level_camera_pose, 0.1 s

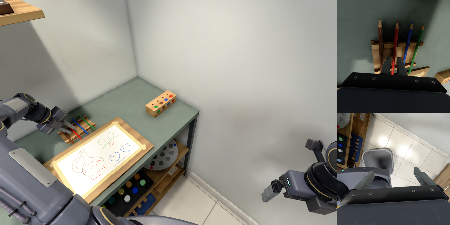R 320 462 127, 0 100 0, 98 0 -20, 110. L -472 598 481, 31 92 23, 59 -38 71, 16. Base. Camera 627, 0 71 71, 100 0 0
R580616282500600500598500480110 L382649370531592523559462571016 B500500500

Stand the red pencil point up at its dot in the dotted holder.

L382651371530592523559462571016
